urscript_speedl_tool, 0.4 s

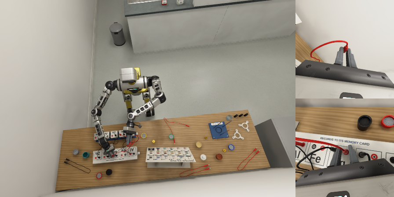R -426 1604 129, 28 77 -57, -90 0 -44, 23. L -213 1237 193, -8 13 -99, -50 -86 -8, 10. Base. Camera 2467, -5 91 42, 100 5 0

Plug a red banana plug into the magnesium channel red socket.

speedl(in_tool([0.050, 0.001, -0.149, 0.00, 0.00, 0.00]), a=5) # right
rq_move(201) # right
speedl(in_tool([0.000, 0.000, 0.000, 0.00, 0.00, 0.00]), a=5) # left
rq_move(255) # left
set_base([0.000, 0.000, 0.000])
